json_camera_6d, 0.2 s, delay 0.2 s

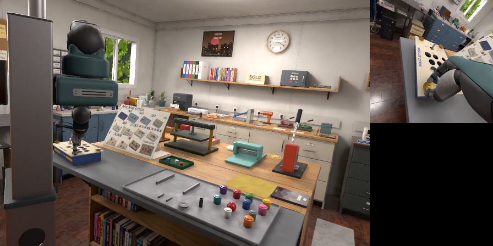R -536 136 1183, -24 96 15, -24 -21 95, 7, tips 8 31 123, 16 60 125, 7 45 63. Base. Camera 452, 9 -98 -16
{"arm": {"position": [-0.536, 0.136, 1.183], "rotation": [-0.941, -0.190, -0.281, -0.241, -0.208, 0.948], "gripper": 0.007, "thumb": [0.008, 0.031, 0.123], "index": [0.016, 0.060, 0.125], "middle": [0.007, 0.045, 0.063]}, "base": [0.000, 0.000, 0.000]}

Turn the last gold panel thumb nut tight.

{"arm": {"position": [-0.535, 0.136, 1.183], "rotation": [-0.939, -0.288, -0.187, -0.130, -0.206, 0.970], "gripper": 0.000, "thumb": [0.025, 0.068, 0.105], "index": [0.022, 0.027, 0.107], "middle": [0.007, 0.045, 0.063]}, "base": [0.000, 0.000, 0.000]}
